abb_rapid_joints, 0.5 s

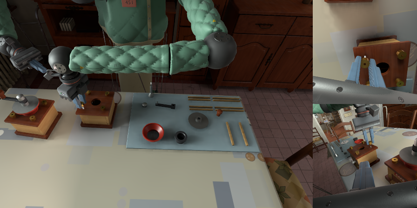R joints 80 132 -118 140 -5 32 59, 324 -470 183, 70 68 -22, 70 -72 0, 0. L joints 84 -3 -94 101 83 -87 158, 516 -324 136, 0 0 -100, -79 61 0, 18. Torso joints 644. Base. Camera 1078 -175 716, -63 19 -75, 26 97 3
T_ROB_R: MoveAbsJ [80.4,131.5,-117.7,140.0,-4.9,32.5,59.5], vmax, fine, tool0;
T_ROB_R: g_MoveTo 0.0;
T_ROB_L: MoveAbsJ [84.1,-3.3,-94.2,101.4,83.0,-86.9,157.7], vmax, fine, tool0;
T_ROB_L: g_MoveTo 18.3;
Set_torso [644.1];
Set_base [0.0,0.0,0.0];

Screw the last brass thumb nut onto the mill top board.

T_ROB_R: g_MoveTo 0.1;
T_ROB_L: MoveAbsJ [83.0,-3.3,-95.2,101.2,81.8,-86.1,157.6], vmax, fine, tool0;
T_ROB_L: g_MoveTo 8.9;
Set_base [0.0,-0.1,0.0];
